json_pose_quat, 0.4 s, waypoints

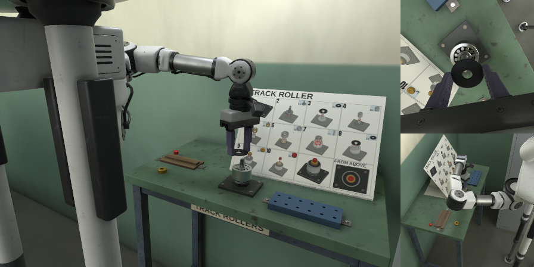R 608 -150 117, 1 0 -100, -91 42 -1, 51. Base. Camera -85 -439 387, 82 50 -29, 52 -85 0
{"arm": {"position": [0.608, -0.150, 0.117], "rotation": [0.002, -0.541, 0.841, -0.002], "gripper": 0.051}, "base": [0.000, 0.000, 0.000]}

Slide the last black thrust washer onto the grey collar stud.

{"arm": {"position": [0.605, -0.163, 0.109], "rotation": [0.001, -0.537, 0.843, -0.004], "gripper": 0.041}}
